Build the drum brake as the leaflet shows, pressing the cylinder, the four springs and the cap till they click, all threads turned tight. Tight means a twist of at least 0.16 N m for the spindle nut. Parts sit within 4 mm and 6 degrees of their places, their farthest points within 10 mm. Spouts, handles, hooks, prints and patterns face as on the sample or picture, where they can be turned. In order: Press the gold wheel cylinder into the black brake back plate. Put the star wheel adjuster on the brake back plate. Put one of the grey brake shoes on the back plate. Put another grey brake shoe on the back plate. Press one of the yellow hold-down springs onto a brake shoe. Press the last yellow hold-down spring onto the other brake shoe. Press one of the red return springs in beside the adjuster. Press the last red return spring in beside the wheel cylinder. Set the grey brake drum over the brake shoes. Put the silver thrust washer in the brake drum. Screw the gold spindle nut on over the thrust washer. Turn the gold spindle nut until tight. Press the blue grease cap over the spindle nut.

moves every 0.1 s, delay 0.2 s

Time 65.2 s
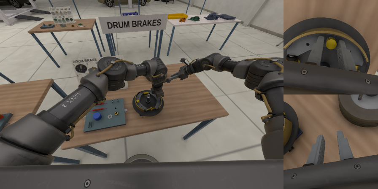C551 R560632396436572527539500592025e615558316 L532648356517598504520500402027e472561320 E499551

L490461498501500496500
L477458497501500495500
L464460495501500494500
L452470494501500493500
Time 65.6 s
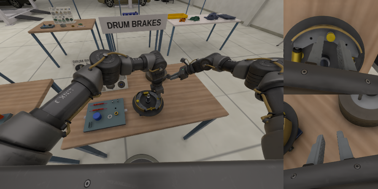C551 R560632396436572527539500592025e615558316 L530635355520598505520500402027e460551324 E499551

L445480492501501493500
L442491491501501493500
L442498491500500493500
L442504491500500494500
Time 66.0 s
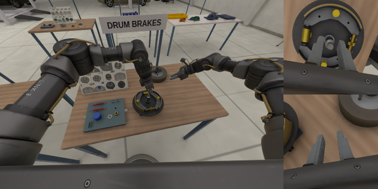C551 R560632396436572527539500592025e615558316 L511623353529595507520501402027e430548327 E499551

L442506492501500494500
L442509491501500493500
L442511491501500493500
L442513491501500493500
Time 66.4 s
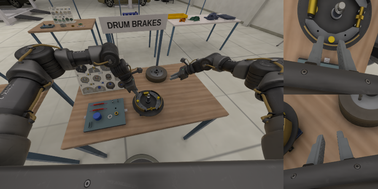C551 R560632396436572527539500592025e615558316 L488625350538592508520500402027e401553321 E499551

L443514492501501494500e443513465
L444516491501501494500e446512461
L445517492501500494500e451512459
L445520491501500493500e456514459
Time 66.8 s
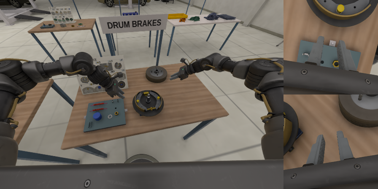C551 R560632396436572527539500592025e615559316 L465631346546588509519500402027e378560308 E499551

L445519492501500493500
L445522492501500493500
L446522492501500493500
L448524492501500494500
